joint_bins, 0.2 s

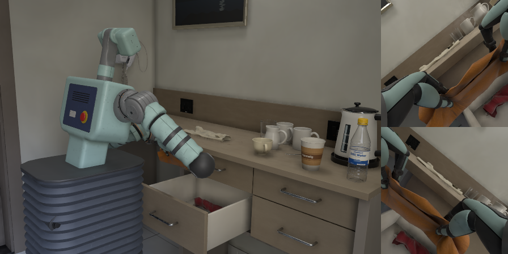R joints 31 52 -54 141 14 -93 110, 427 -133 782, 38 17 -91, 92 -1 38, 0, tips 11 32 106, 14 44 106, 4 45 105. L joints 38 24 -61 128 14 -111 110, 427 6 782, 37 -17 -91, -93 0 -38, 0, tips 11 -33 106, 22 -40 105, 3 -45 106. Torso joints 163. Base. Camera -675 -1306 1259, 67 71 -20, 73 -69 2

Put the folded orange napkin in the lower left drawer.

126 149 127 126 126 149 133 0 128 128 128 128 128 128 128 128 128 132 115 124 112 127 130 130 0 128 128 128 128 128 128 128 128 128 128 128 128 128
